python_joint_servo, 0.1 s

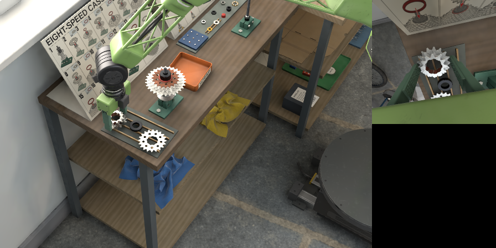R joints -3 60 80 -3 38 41, 1018 39 22, 3 -3 -100, -60 -80 0, 70. Torso joints 661. Base. Camera 931 1212 1427, -7 -63 -78, -99 10 1
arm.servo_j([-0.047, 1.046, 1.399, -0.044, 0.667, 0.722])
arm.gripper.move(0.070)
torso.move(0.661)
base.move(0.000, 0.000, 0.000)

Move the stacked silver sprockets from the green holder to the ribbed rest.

arm.servo_j([-0.047, 1.051, 1.399, -0.044, 0.661, 0.723])
arm.gripper.move(0.065)
